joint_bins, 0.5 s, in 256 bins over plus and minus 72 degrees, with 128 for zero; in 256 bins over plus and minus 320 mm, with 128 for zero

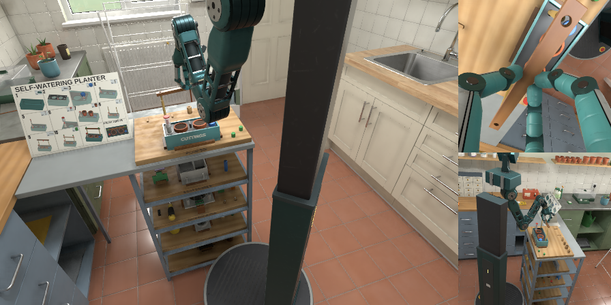R joints 32 19 135 -11 -112 -172, 383 -211 256, 4 -3 -100, -67 74 -4, 12, tips 0 -24 154, 8 5 149, -8 5 148. Torso joints 842. Base. Camera -188 588 661, 36 -71 -61, -90 -43 -4

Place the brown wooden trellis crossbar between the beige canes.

131 119 135 134 140 132 0 128 128 128 128 128 128 128 128 128 128 128 128 128
